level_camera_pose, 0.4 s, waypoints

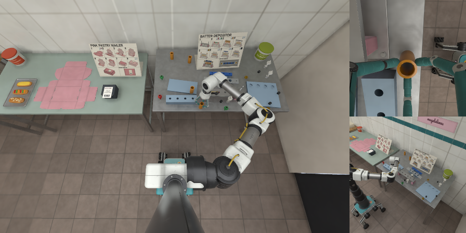R 220 1029 511, 1 100 -1, -49 0 -87, 30, tips 0 -23 199, 19 10 199, -17 10 199. Base. Head 0 69. Camera 1096, 0 93 36, 100 0 0
R555757378501600499451500413030t500500500i500500500m500500500 B500500500 E500500

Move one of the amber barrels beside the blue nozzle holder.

R555758378501600499451500413036t500497500i503502500m497502500
